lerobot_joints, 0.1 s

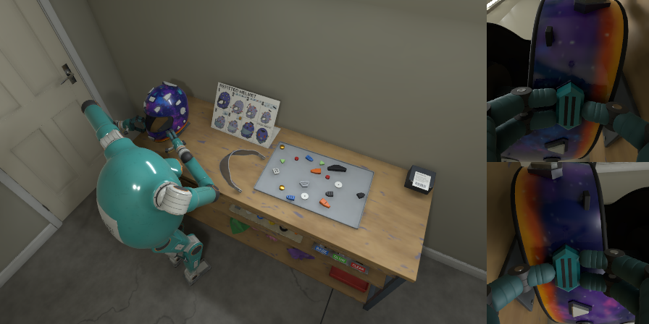R joints 52 0 -67 79 -160 2 -164, 352 339 902, 20 98 0, 0 0 100, 21, tips 0 -20 130, 12 18 132, -12 18 131. L joints 27 95 -93 75 51 94 22, 304 516 902, 70 -71 1, 1 -1 -100, 21, tips 0 21 129, 12 -17 131, -12 -17 131. Torso joints 469. Base. Camera -188 -911 2211, 41 46 -79, 70 -71 -5
{"right_j1.pos": 51.6, "right_j2.pos": 0.4, "right_j3.pos": -66.6, "right_j4.pos": 78.9, "right_j5.pos": -159.9, "right_j6.pos": 1.5, "right_j7.pos": -164.5, "right_grip.pos": 17, "right_thumb_x.pos": 0.0, "right_thumb_y.pos": -20.4, "right_thumb_z.pos": 129.7, "right_index_x.pos": 11.5, "right_index_y.pos": 17.6, "right_index_z.pos": 132.0, "right_middle_x.pos": -11.5, "right_middle_y.pos": 17.7, "right_middle_z.pos": 131.4, "left_j1.pos": 27.0, "left_j2.pos": 95.1, "left_j3.pos": -92.6, "left_j4.pos": 75.4, "left_j5.pos": 51.0, "left_j6.pos": 94.1, "left_j7.pos": 22.4, "left_grip.pos": 16, "left_thumb_x.pos": 0.0, "left_thumb_y.pos": 20.7, "left_thumb_z.pos": 129.4, "left_index_x.pos": 11.5, "left_index_y.pos": -17.1, "left_index_z.pos": 131.2, "left_middle_x.pos": -11.5, "left_middle_y.pos": -17.2, "left_middle_z.pos": 131.1, "t1.pos": 468.8, "forward.pos": 0.0, "left.pos": 0.0, "turn_left.pos": 0.0}

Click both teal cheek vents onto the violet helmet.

{"right_j1.pos": 51.4, "right_j2.pos": 0.7, "right_j3.pos": -66.6, "right_j4.pos": 79.2, "right_j5.pos": -159.9, "right_j6.pos": 1.7, "right_j7.pos": -164.5, "right_grip.pos": 21, "right_thumb_x.pos": 0.0, "right_thumb_y.pos": -23.4, "right_thumb_z.pos": 128.7, "right_index_x.pos": 11.5, "right_index_y.pos": 19.7, "right_index_z.pos": 131.6, "right_middle_x.pos": -11.5, "right_middle_y.pos": 19.8, "right_middle_z.pos": 131.0, "left_j1.pos": 26.9, "left_j2.pos": 95.1, "left_j3.pos": -92.6, "left_j4.pos": 75.3, "left_j5.pos": 51.1, "left_j6.pos": 94.3, "left_j7.pos": 22.4, "left_grip.pos": 21, "left_thumb_x.pos": 0.0, "left_thumb_y.pos": 23.7, "left_thumb_z.pos": 128.4, "left_index_x.pos": 11.5, "left_index_y.pos": -20.2, "left_index_z.pos": 130.2, "left_middle_x.pos": -11.5, "left_middle_y.pos": -21.2, "left_middle_z.pos": 130.1, "t1.pos": 468.7, "forward.pos": 0.1, "left.pos": 0.0, "turn_left.pos": 0.0}
